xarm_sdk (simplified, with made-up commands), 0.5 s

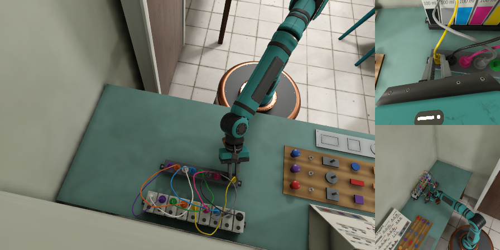R 755 132 68, 51 46 -73, 67 -74 0, 15. Camera 1042 87 1002, -35 -23 -91, -59 81 2
arm.set_servo_cartesian([754.8, 132.2, 68.1, -180.0, -43.3, 42.1])
arm.set_gripper_position(118)

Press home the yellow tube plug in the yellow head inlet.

arm.set_servo_cartesian([744.0, 122.3, 81.3, -180.1, -43.1, 42.2])
arm.set_gripper_position(160)
